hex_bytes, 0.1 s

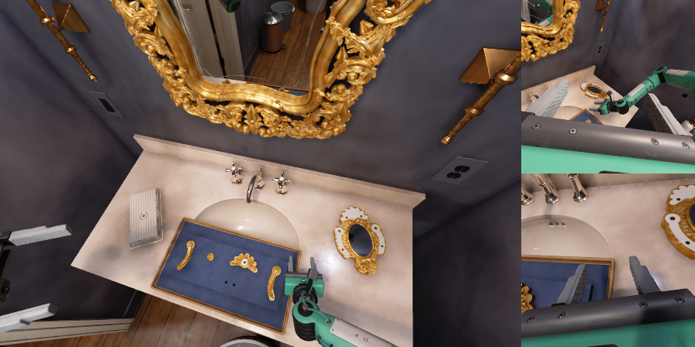R 69 857 152, 4 60 80, 100 1 -6, 60. L -335 353 59, 93 22 28, 31 -13 -94, 110. Camera 947, -7 86 50, 100 8 0

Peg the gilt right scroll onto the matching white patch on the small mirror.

7F26D27F37D37FF8247B27FF7FB7FE800800800000
